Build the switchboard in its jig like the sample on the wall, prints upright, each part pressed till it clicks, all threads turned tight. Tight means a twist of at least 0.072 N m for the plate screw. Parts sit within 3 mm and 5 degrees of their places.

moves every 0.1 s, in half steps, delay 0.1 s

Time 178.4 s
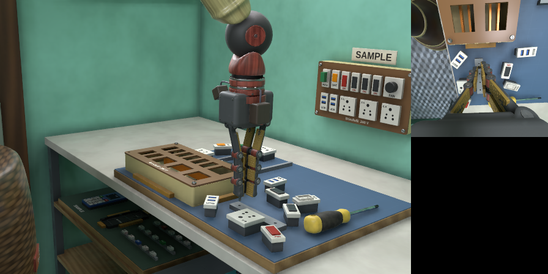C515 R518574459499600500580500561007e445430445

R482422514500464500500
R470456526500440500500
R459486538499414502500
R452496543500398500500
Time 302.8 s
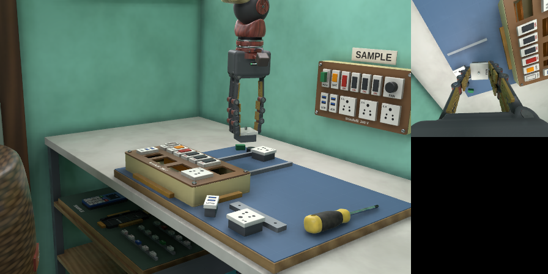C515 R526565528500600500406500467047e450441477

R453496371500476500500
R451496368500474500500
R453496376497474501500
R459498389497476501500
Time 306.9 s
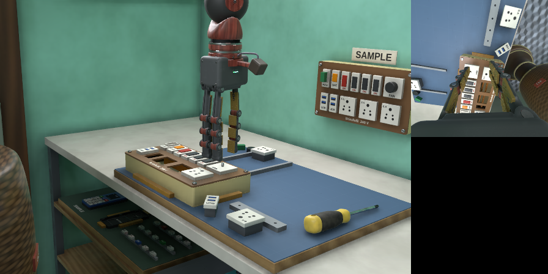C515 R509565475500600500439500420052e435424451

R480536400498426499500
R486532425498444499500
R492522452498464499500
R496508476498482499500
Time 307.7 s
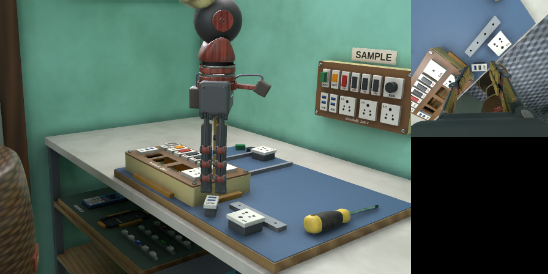C515 R505572456501600500486500401055e435425443

R499538502
R497544501
R500528500
R498512499
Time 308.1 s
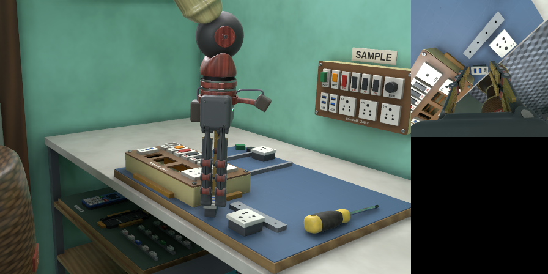C515 R505580456499600500486500401055e440428444

R499502497
hold
R498500499
R498498499500500500483
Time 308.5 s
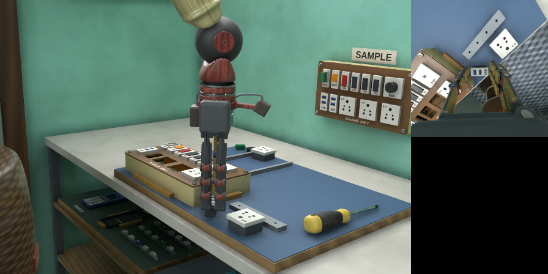C515 R505581456500600500486500401055e441429444

hold
hold
hold
hold
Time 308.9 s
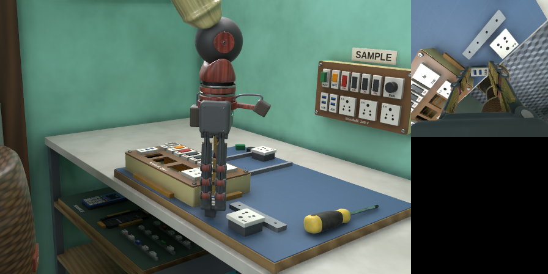C515 R505581456500600500486500401048e441429444

hold
hold
hold
hold
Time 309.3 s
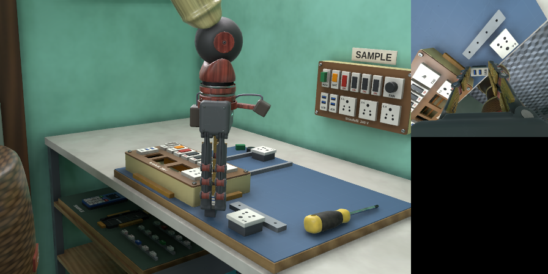C515 R505581456500600500486500401047e441429444

hold
R498474499
R498448499
R498424499
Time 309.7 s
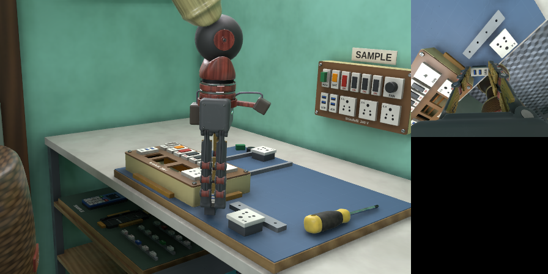C515 R506579456500600500486500401047e440429444

R492422502502502501500
R486444519502510501500
R474474541500518500500
R454496573499530502500
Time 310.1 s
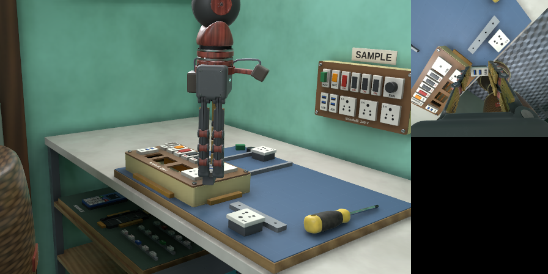C515 R504566459500600500481500402047e431422443

R441498598500540500500
R429496613502546501500
R424498617502548501500
R424498617503550502500
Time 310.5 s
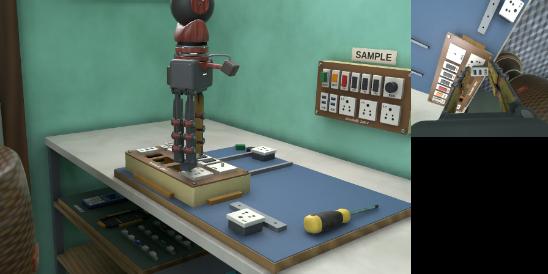C515 R490566482500600499451499413047e424420452

R427498617504550500500
R431496610504548500500
R437496597503542502500
R454498573503530502500
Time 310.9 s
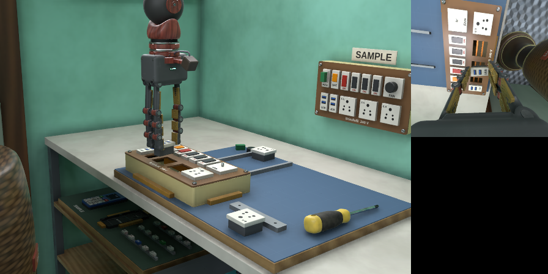C515 R478566502501600499428500431047e419420458

R471498546503520502500
R486498519
R494496506502504501500
hold
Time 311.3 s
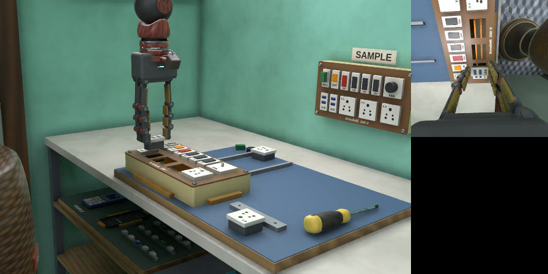C515 R473566511500600500420500440047e418420462

R499496497
hold
R499504497
R500516496
R500524496
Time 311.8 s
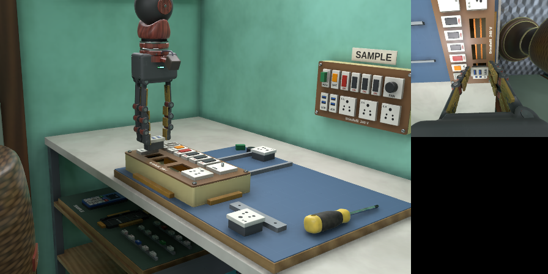C515 R473567510500600500420500441047e419421463

R500522496
R498518496
R498518496
R498518499
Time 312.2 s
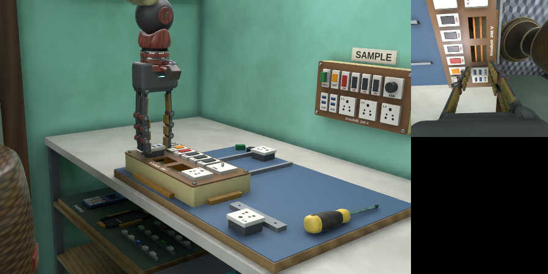C515 R473572510500600500420500441047e420423464

R499520497
R499518497
R499518497
R499522497498500499500
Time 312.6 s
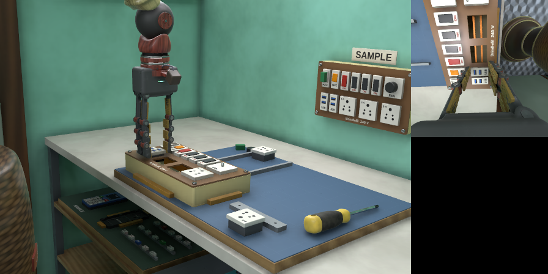C515 R473574510500600501420500440047e422424466

R498526499
R497526498
hold
R498520496
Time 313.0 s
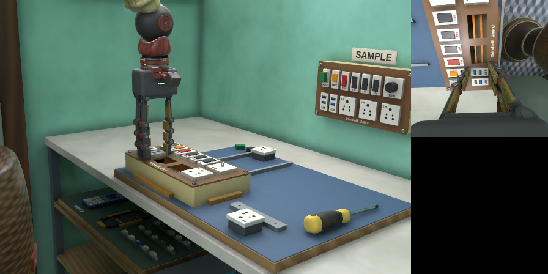C515 R473575510500600500420500440047e423425467

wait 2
R498508496
R498498496500500500510
R498496496500500500505
hold
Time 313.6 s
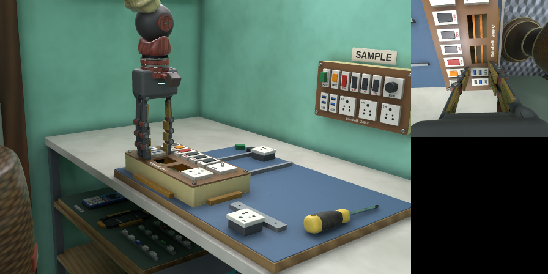C515 R473575510500600500420500440047e422425466

hold
hold
hold
R498492499
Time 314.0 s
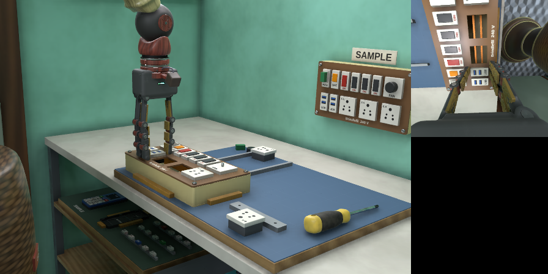C515 R473575510500600500420500440052e422424466

R499482497
R500470496500504500503
R506474483500516500500
R515486472500534500500
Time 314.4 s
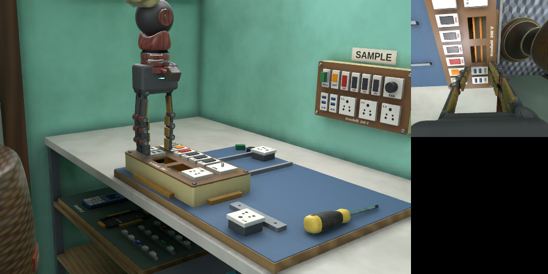C515 R473571509500600500417500444052e420422464

R528496452500558500500
R540498436500580500500
R548498419500596500500
R552498414500606500500
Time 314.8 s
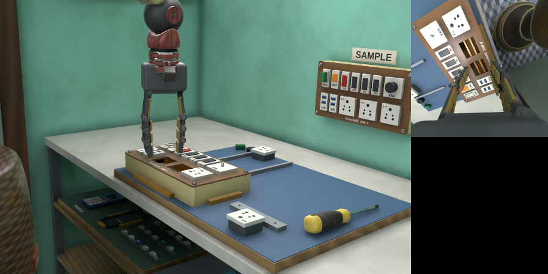C515 R481571498499600500400499492055e423422459

R553498413500610500500
R554498411500610500500
R554498411498610499500
R554498411498610499500
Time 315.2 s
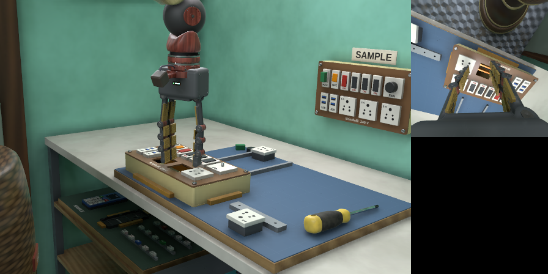C515 R491571482499600501417499556055e427422454

R553500413498608499500
R553500413498608499500
R555500412498610499500
R555500412498610499500
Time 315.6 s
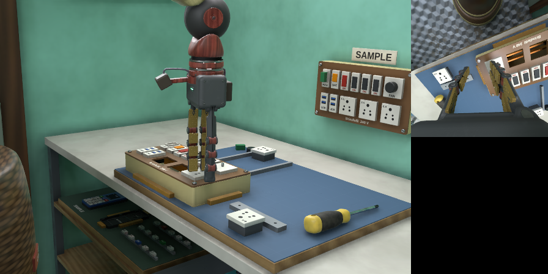C515 R502572465499600501479499598055e433424447

R555502412498610499500
R552502414500608500500
R547500421501598498500
R540500433498582499500
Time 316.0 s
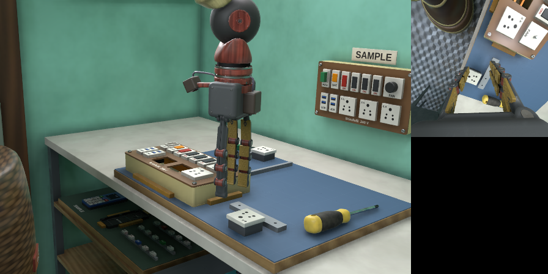C515 R513572448499600501553500585055e440426440

R527498453498558499500
R518498471498538499500
R506496487498518499500
hold
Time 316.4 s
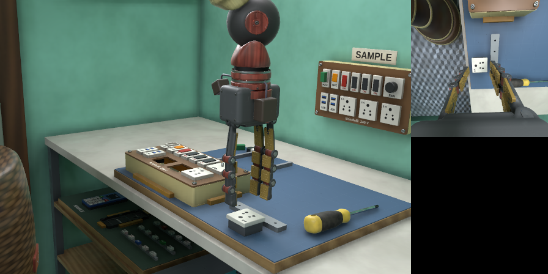C515 R518573439500600501581500559055e443428435

R499496502
hold
hold
hold
hold
